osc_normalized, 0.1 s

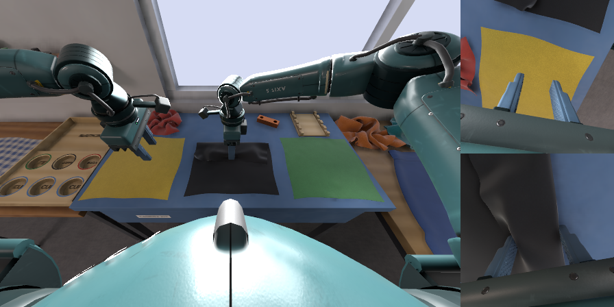R 476 -4 816, 1 0 -100, 100 0 1, 62. L 387 219 909, 17 1 -99, -99 1 -17, 40. Base. Head 0 49. Camera 107 0 1210, 66 0 -75, 0 -100 0

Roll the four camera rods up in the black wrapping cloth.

[-0.003, -0.001, 0.004, 0.000, -0.053, 0.001, -0.05, 0.000, 0.000, 0.000, 0.000, 0.000, 0.000, 0.27, 0.000, 0.000, 0.000, 0.000, 0.000]
